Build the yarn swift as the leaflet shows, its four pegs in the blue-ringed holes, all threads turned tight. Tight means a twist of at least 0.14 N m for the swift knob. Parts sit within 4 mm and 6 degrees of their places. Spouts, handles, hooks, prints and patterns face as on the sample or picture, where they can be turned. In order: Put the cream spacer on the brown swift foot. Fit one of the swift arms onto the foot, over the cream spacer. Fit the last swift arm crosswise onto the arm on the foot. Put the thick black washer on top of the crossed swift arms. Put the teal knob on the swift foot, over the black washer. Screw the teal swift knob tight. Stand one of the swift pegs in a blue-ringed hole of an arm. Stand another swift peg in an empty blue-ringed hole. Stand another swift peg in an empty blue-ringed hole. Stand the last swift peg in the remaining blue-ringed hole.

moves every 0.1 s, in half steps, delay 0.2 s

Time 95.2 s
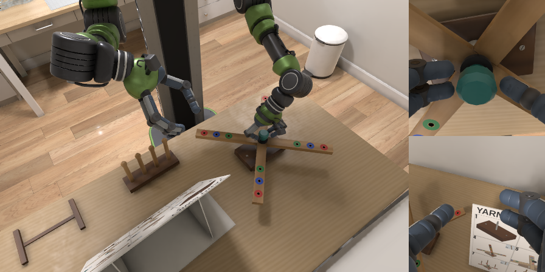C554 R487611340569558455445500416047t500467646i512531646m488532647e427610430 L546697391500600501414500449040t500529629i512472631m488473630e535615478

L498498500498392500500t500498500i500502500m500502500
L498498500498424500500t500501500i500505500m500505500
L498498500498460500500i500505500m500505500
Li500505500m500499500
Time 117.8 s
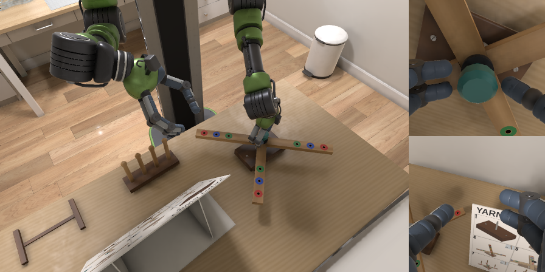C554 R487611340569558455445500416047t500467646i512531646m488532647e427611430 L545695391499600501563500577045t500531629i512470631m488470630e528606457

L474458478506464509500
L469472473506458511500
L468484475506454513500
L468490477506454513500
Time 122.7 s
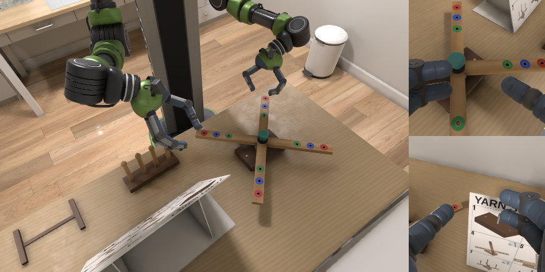C554 R487627340569557455445500416047t500467646i512531646m488532647e426626430 L543669414474557422405500532045t500531629i512470631m488470630e517634516

R500552502e500552498 L500552502e502554498
R498552502e500552498 L498552502e502554500
R498552502e500552498 L498552502e502554500
R498550502e500552498 L498550502e502554500
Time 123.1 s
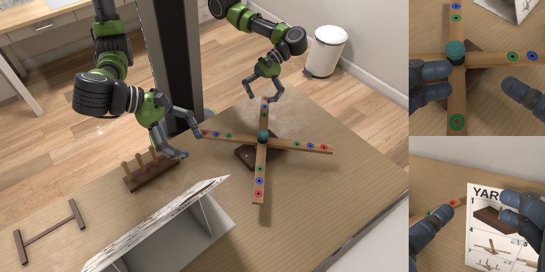C554 R487636340569557455445500416047t500467646i512531646m488532647e427634430 L543678414474557422405500532045t500531629i512470631m488470630e517643516

R500546502e501552496 L500546502e502554498
R500536502e501548494 L500536502e502552498
L500522500
hold
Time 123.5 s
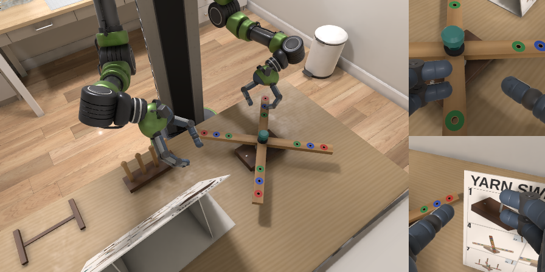C554 R487644340569558455445500416047t500467646i512531646m488532647e427643430 L543687414474557422405500532045t500531629i512470631m488470630e517652516

hold
hold
hold
hold
L481500497496498501500t500498500i500503500m500502500
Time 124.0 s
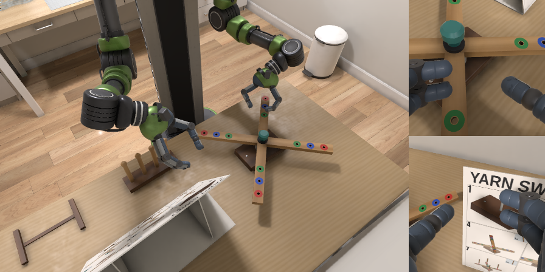C554 R487645340569557455445500416047t500467646i512531646m488532647e427645430 L543688414474557422405500532045t500531629i512470631m488470630e517654516

L460500490492498503500t500496500i500505500m500505500
R498500502 L428502481487496504500t500496500i500505500
L405502475481496507500t500496500i500504500m500505500
L388500470477494508500t500499500i500501500m500501500
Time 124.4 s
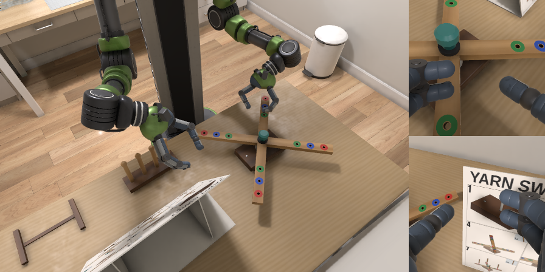C554 R487645340569558455445500416047t500467646i512531646m488532647e427645430 L538688412474554420405500531038t500528629i512474631m488473630e515654519

L379496467475494508500t500495498i500504499m500504499
L375494466475492506500t500499500i500501500m500501500
L375492466475494506500t500494498i500505498m500504499
L373494466473494506500t500499501i500501500m500501500
